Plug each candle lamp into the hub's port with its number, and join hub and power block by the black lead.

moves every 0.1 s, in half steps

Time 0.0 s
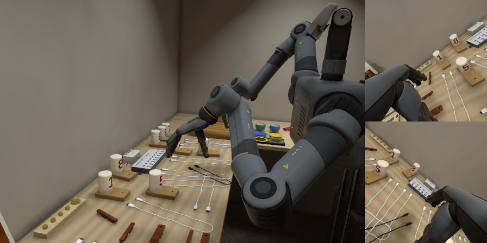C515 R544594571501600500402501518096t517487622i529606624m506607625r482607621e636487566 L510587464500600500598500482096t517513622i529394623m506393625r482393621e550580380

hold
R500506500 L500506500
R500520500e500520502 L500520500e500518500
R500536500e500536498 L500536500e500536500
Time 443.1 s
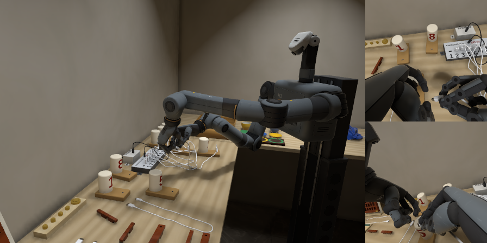C515 R502606534475550417404500528000t513540624i523544622m506557627r486543556e602626612 L498606523549580535584446507009t517472607i526436609m506456575r487460566e583557484

hold
hold
R498510482515496501500e474492510 L510500481501502504500
R494520464529492502500e443480521 L519500465501502506500
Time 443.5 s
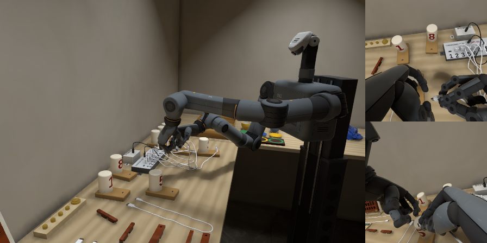C515 R502607533476553418404499527000t513540624i523544622m506557627r486543556e600626612 L498606522548581534584447507009t517472607i526436609m506456575r487460566e584557482

R490524457540490503500e420468526 L526502449502502510500
R490524457546488504500e408456527 L530504442503504514500
R491524459552488505500t507529487i499493496m500483491e408446510 L536502433504508520500
R491522461556486504500t507528489i499493497e422444482 L541500427505510523500
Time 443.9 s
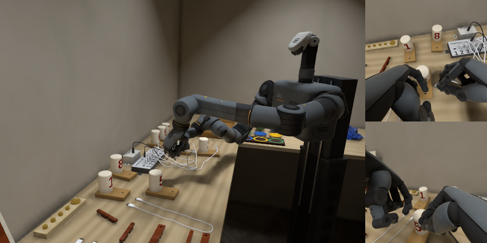C515 R500613524481576438402488516000t513540624i523544622m506557627r486543556e582617616 L504606510540585535590456503009t517472607i526436609m506456575r487460566e594559466

R493522459558486503500t507526490i500494497m500484492e438446461 L544500423506510525500
R496524456558484503500e439438456 L544502423506508527500
R494526456558484503500e441432454 L544502423507508529500
R493530459556486504500t507528489i499493497e447428448 L542502423504510528500
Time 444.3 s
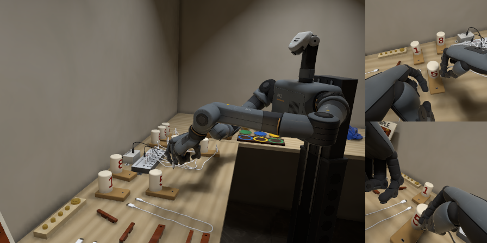C515 R499619515484595475402483498000t513540624i523544622m506557627r486543556e568603607 L513607493524590536597476496009t517472607i526436609m506456575r487460566e613560450

R494532462550488503500t507526489i499494497e463434445 L539502426503510524500
R493536469544490503500e483448442 L538504430505508521500
R495542477533492503500e499470449 L536504439504506520500
R498548482525492501500 L531502444503506516500
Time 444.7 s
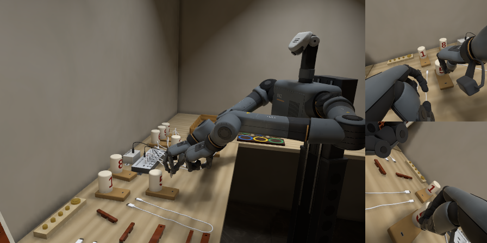C515 R498628510482598506403484484000t513540624i523544623m506557627r486543556e563592595 L521608478510592537599493489009t517472607i526436609m506456575r487460566e629560443

R500548490513496501500 L524502454502504510500
R502546498t507526490 L520502463501502506500
R500528502 L512500479
hold
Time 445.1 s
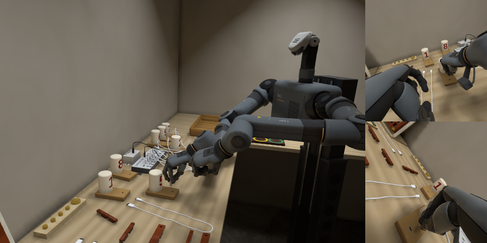C515 R498637508482598512403484482000t513540624i523544622m506557627r486543556e566593592 L525608470506592538599499487009t517472607i526436609m506456575r487460566e636559441

L500500500500500500500
hold
L500500500
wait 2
L500498502
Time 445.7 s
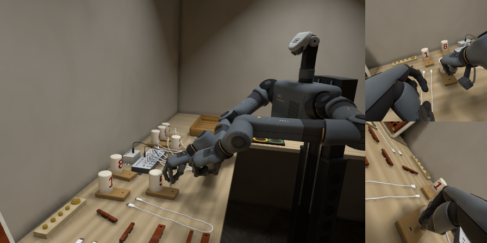C515 R498637509482598511403484482000t513540624i523544622m506557627r486543556e566593592 L525608470506592538599499487009t517472607i526436609m506456575r487460566e635559441

hold
hold
hold
R504504499502498500500
R507510496504496499500
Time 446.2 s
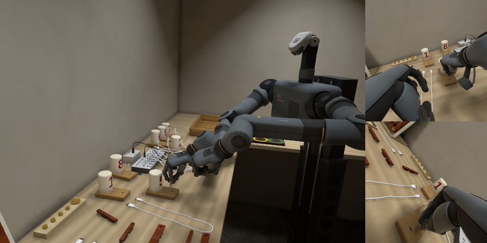C515 R498637508482598512403484481000t513540624i523544622m506557627r486543556e566593592 L525608470506592538599499487009t517472607i526436609m506456575r487460566e635559441

R511512493506494499500
R509512494504496501500
R505512495502498502500
R502512498
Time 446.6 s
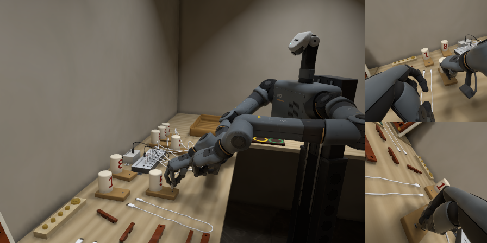C515 R500640507481597514404485478000t513540624i523544622m506557627r486543556e566594591 L525608470506592538599499487009t517472607i526436609m506456575r487460566e636559441

R500510500
R500512502
R500512502
R501512504t507527489i499493497
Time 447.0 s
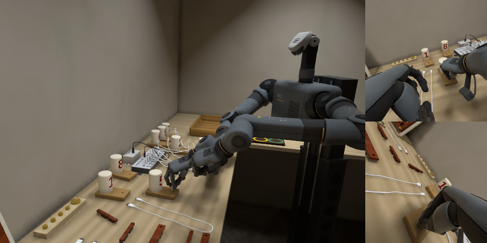C515 R500642507481597514404484477000t513540624i523544622m506558627r486543556e567594590 L525608470506592538599499487009t517472607i526436609m506456575r487460566e636559441

R500512502t508530486i499491496m500481490
Rt508533485i499490495m500480489
Rt508534484i499489495m500479489
hold
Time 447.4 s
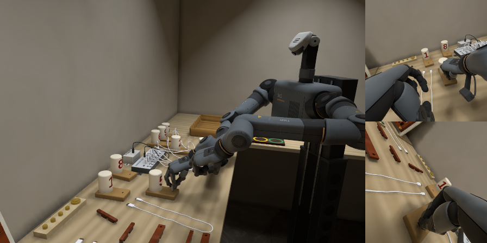C515 R500642508481597514404484478000t512541624i523544622m506558627r486543556e567595591 L525608470506592538599499487009t517472607i526436609m506456575r487460566e635559441

Rt509533484
Rt510536482i499489494m500477488
R498516502t510538480i499488493m500476487
R498522502i499487493
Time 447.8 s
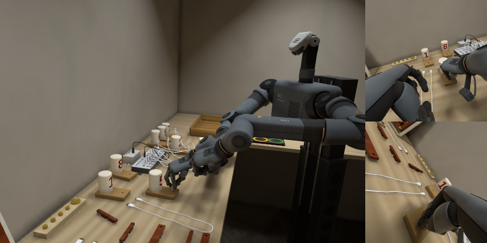C515 R500642508481597514404484478000t512541624i523543622m506558627r486543556e567595591 L525608470506592538599499487009t517472607i526436609m506456575r487460566e635559441

R498526500m500476486
R498528500 L496502499
R498528500
hold
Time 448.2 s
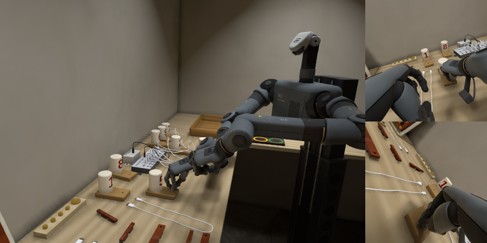C515 R500644507480597514404483477000t512542623i523543622m506559627r486543556e568595590 L525607470505593538599499487009t517472607i526436609m506456575r487460566e635559441

hold
hold
R495522503
R495520503
R497510503
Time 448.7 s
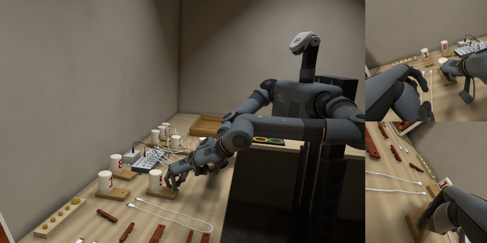C515 R500644507480597514404483477000t512542623i523543622m506559627r486543556e568595590 L525607470505592538599499487009t517472607i526436609m506456575r487460566e635559441

R498500500t508530486i499491495m500481491
R498498500t502510497i500497499m500493498
Rt500499500i500501500m500500499
Rt500499500m500501500
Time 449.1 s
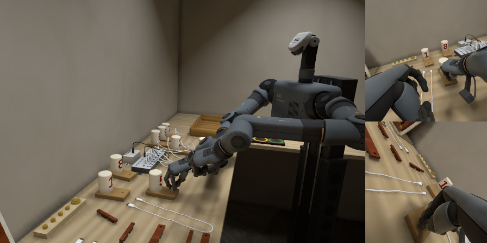C515 R500643507481597514404485478000t511540624i523544623m506560627r486543556e568595590 L525608470506592538599499487009t517472607i526436609m506456575r487460566e635559441

Rt500499499i500501500m500502499
Rt500499499i500502500m500502499
Rt501496500i501509502m500504499r500499502
Rt504491500i501516503m500508499r500498505
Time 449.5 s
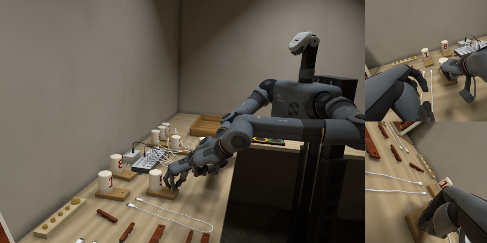C515 R500643507481597514404485478000t511538623i523545622m506562626r486543556e568595590 L525608470506592538599499487009t517472607i526436609m506456575r487460566e635559441

Rt505491500i501515501m500506499r500497506
R499500504i502518501m500501499r500498507 L500500502
Ri501510500m500497499r500499505
R500500500t501499500i500504501
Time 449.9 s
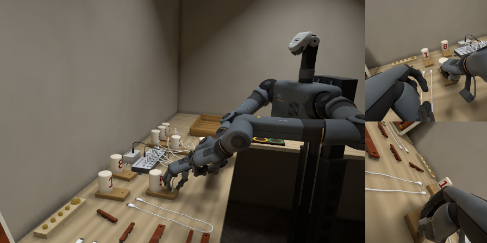C515 R500643508481597514404485478020t516529623i525565624m506566625r487540565e567595591 L525608470506592538599499487009t517472607i526436609m506456575r487460566e635559441

R502498498r500500502
R502484498
R502468500t501497500i500502500m500503500
R500446500e485482507 L500500500
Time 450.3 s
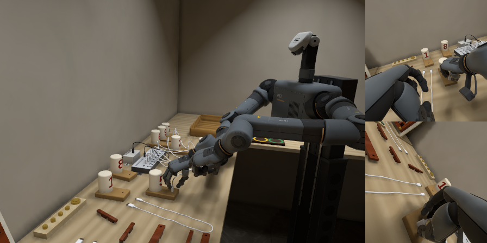C515 R500640507481597514404485478021t517528623i525566625m506565625r487540567e567594591 L525608470506592538599499487009t517472607i526436609m506456575r487460566e635559441

R500434500t500498500m500502500e483476506
R500454500
hold
R500498500
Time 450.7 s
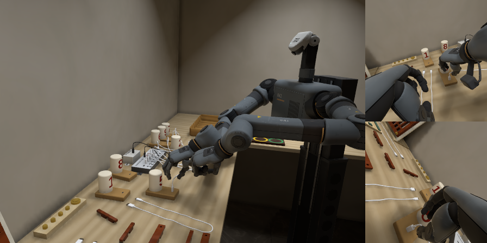C515 R500631507481597514404485478025t517526623i525568625m506568625r487540567e565591592 L525608470506592538599499487009t517472607i526436609m506456575r487460566e635559441

hold
R500496500t500497500i500503500m500503500 L498500502500502500500t500501500i500498500
R502474500t500495500i500505500m500505500 L495502515498512502500
R502452502498498500500m500504500 L490506531495522505500
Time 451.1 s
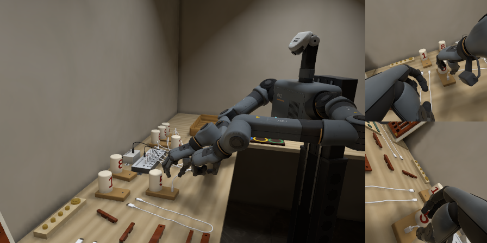C515 R500627507481597514404484477031t517523623i526571625m506571625r487540567e564591592 L524608472507593537598500481010t517472607i526434609m506456575r487460566e634560442

R504442518490496500500i500502500 L486506538493530508500t500501500
R506440536480494500500 L484506538493534508500
R507448552470490503500 L484506538492538510500
R510454563462486504500 L484506540490544510500
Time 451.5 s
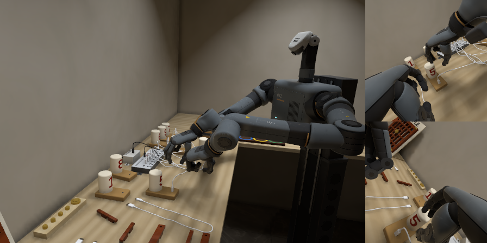C515 R501615515479598495406479475034t517521623i526572625m506572625r487540567e562594604 L521610479509595529589505455011t517473607i526434609m506456575r487460566e627564444

R513462569456484504500e515544624 L486506540490546510500
R514466571451482503500 L488508539490546510500
R513468569449482503500 L489508535490546512500
R513470569448482505500 L489508533490546512500e456508524
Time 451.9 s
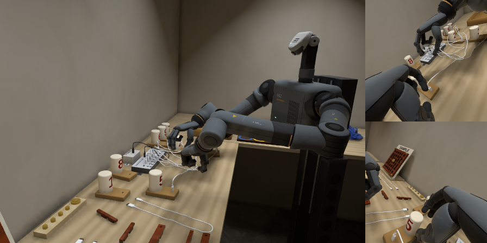C515 R503607529479588458410466473034t517521623i526572625m506572625r487540567e568604630 L518612487510598518568507427011t517473607i526434609m506456575r487460566e617568449

R513472567448482505500 L489506533490546510500e453502527
R513472567448482503500 L487506536488546511500e453500529
R511472567449482503500 L488508538490546510500
R511472569450482505500 L488508538490546510500
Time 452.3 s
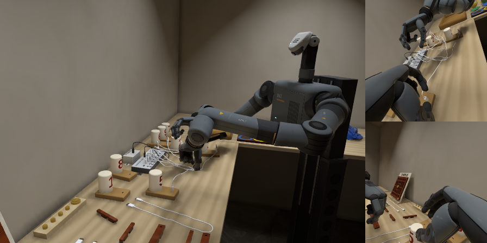C515 R506599542483566426415453477034t517521623i526572625m506572625r487540567e582609650 L515614495507599508538505408011t517473607i526434609m506456575r487460566e607569455

R509472570452484505500 L488508538492542510500
R509472568458486503500 L487508536492536508500
R510472561466488503500 L487508536492530508500
R508474554474490502500 L489506533493524506500
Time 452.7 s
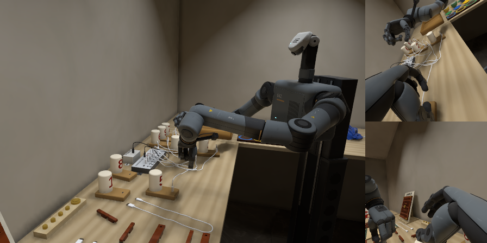C515 R509592555490541409418445484034t517521623i526572625m506572625r487540567e592606665 L512615503501600501513500401011t517473607i526434609m506456575r487460566e599569462

R505484534484494500500 L494504520497514503500
hold
hold
hold
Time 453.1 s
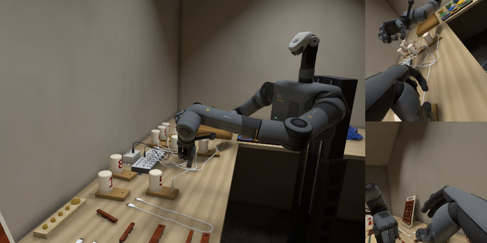C515 R509591558491537407418444485034t517521623i526572625m506572625r487540567e594602669 L512616504501600500509499400011t517473607i526434609m506456575r487460566e597569465

hold
hold
R498502502
L500500502
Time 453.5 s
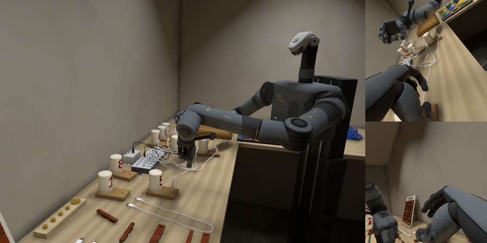C515 R509591558491537407418444485034t517521623i526572625m506572625r487540567e594602669 L512616504501600500509500400011t517473607i526434609m506456575r487460566e597569465

hold
hold
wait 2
B500500506
B500500517
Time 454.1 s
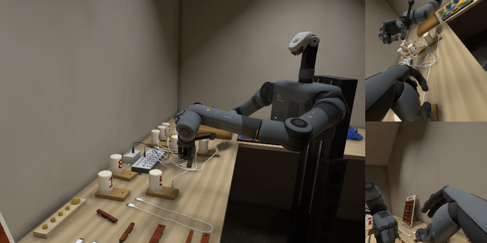C515 R509591558492537407418444485034t517521623i526572625m506572625r487540567e593602669 L512616504501600500510500400011t517473607i526434609m506456575r487460566e598569465

B500500532
R501500496 L501500496 B500500544
R503500493 B500500555
L501500496 B500500562
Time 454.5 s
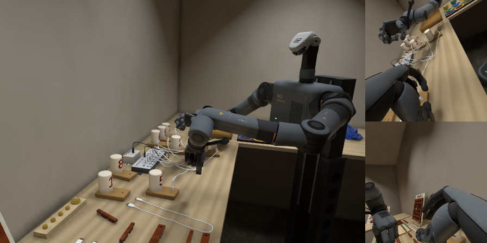C515 R511591540503537407421444476034t517521623i526572625m506572625r487540567e582603660 L521616487501600500521499402011t517473607i526434609m506456575r487460566e611569458

L502498498 B500500569
B500500574
B500500577
R502498498 L502500500 B500500579
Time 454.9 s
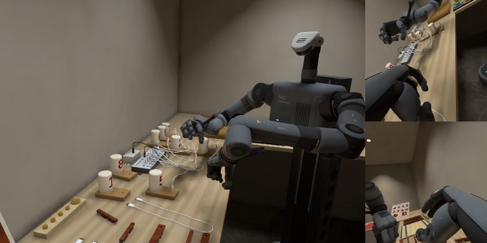C515 R522591509523537410428444459034t517521623i526572625m506572625r487540567e565603642 L542616459501600500542500409011t517473607i526434609m506456575r487460566e636569451

B500500578
B500500574
R500500502 B500500568
B500500560
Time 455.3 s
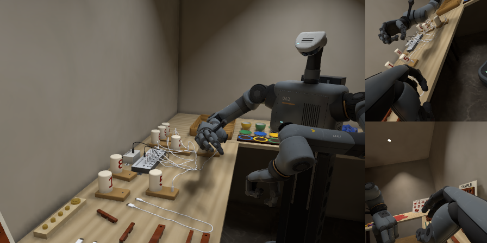C515 R539591481542537417439444444034t517521623i526572625m506572625r487540567e552603620 L570616437501600500561500421011t517473607i526434609m506456575r487460566e663569449

B500500552
R498500502 L498500502 B500500541
R498500502 B500500529
L497500503 B500500516
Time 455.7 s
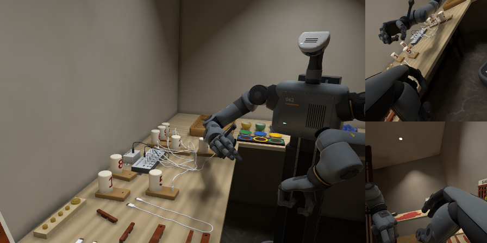C515 R552591466552537423447444437034t517521623i526572625m506572625r487540567e546603606 L589616427501600500571500429011t517473607i526434609m506456575r487460566e679569451

R497500505 L495498503 B502500505
B509500499
R496500501 L498500500 B520500499
B532500499
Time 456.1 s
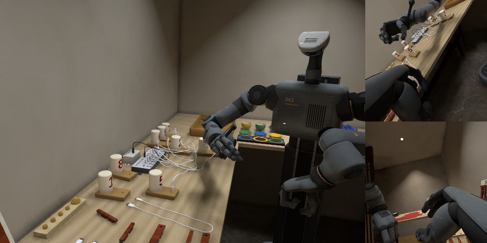C515 R551591464553537423447444437034t517521623i526572625m506572625r487540567e544602602 L587615424500600500571499430011t517473607i526434609m506456575r487460566e678569448

B542500499
B551500500
B557500500
L498500500 B562500500
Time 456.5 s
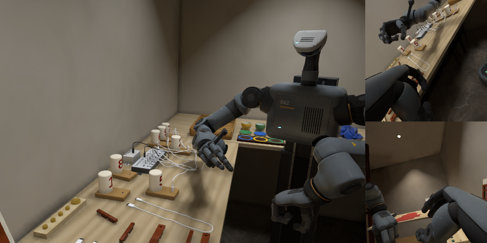C515 R538591445553537424447444436034t517521623i526572625m506572625r487540567e532602585 L575616406501600500571500430011t517473607i526434609m506456575r487460566e666569431

B564500499
B562500500
B559500500
B554500500
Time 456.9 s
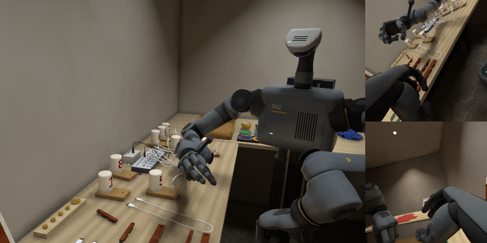C515 R522592423553537424447444436034t517521623i526572625m506572625r487540567e516602563 L559616383501600500571500430011t517473607i526434609m506456575r487460566e650569408

B547500500
B538500500
B527500500
B514500500
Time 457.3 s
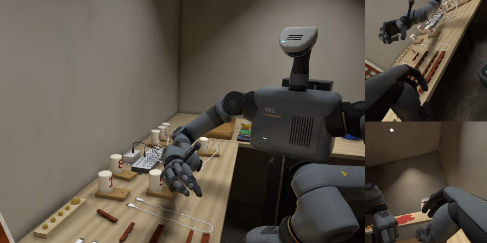C515 R512592408553537424447444436034t517521623i526572625m506572625r487540567e506602549 L549616369501600501571500430011t517473607i526434609m506456575r487460566e640569395

B504500498
B500500492
B499500483
B500500472
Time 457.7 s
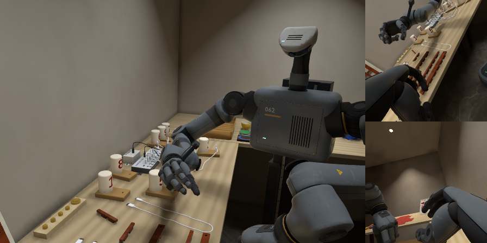C515 R510591411551537422446444437034t517521623i526572625m506572625r487540567e507602550 L547615371500600500570500428011t517473607i526434609m506456575r487460566e637569393

R494504499500500500500 L494504499500502500500 B500500463
B500500455
B500500448
L501496504 B500500441
